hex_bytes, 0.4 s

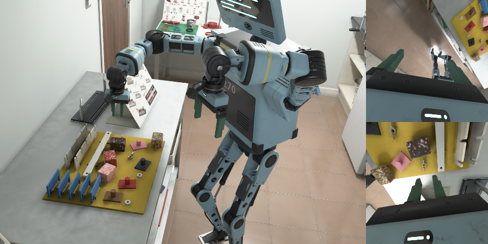R -245 961 1548, 0 100 2, -100 0 6, 28. L 121 625 981, 0 100 0, -49 0 87, 110. Base. Camera 1130, 4 54 84, 100 -7 0

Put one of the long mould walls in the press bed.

800800800800800800BFA8008008008008008000009515309A1
